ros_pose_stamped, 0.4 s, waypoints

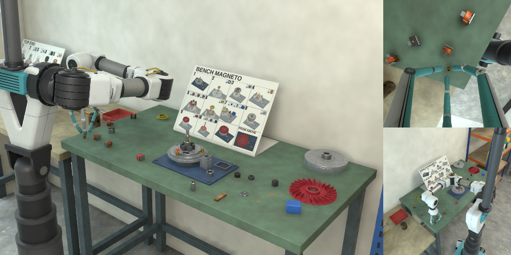R 376 101 33, 1 0 -100, -96 30 -1, 25, tips 0 -19 199, 16 9 200, -16 9 200. Base. Camera -922 -1222 791, 79 49 -38, 53 -85 1
pose: {position: {x: 0.3758, y: 0.1009, z: 0.0326}, orientation: {x: -0.594, y: 0.805, z: -0.003, w: 0.002}}
gripper: {position: 0.0247}
thumb: {thumb_x: 0.0000, thumb_y: -0.0188, thumb_z: 0.1990}
index: {index_x: 0.0162, index_y: 0.0093, index_z: 0.1997}
middle: {middle_x: -0.0163, middle_y: 0.0093, middle_z: 0.2000}
base: {forward: 0.0000, left: 0.0000, turn_left: 0.000}

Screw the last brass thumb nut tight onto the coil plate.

pose: {position: {x: 0.3713, y: 0.1014, z: 0.0192}, orientation: {x: -0.592, y: 0.806, z: -0.003, w: 0.001}}
gripper: {position: 0.0248}
index: {index_x: 0.0166, index_y: 0.0097, index_z: 0.1999}
middle: {middle_x: -0.0163, middle_y: 0.0092, middle_z: 0.2001}
base: {forward: 0.0000, left: 0.0001, turn_left: 0.000}
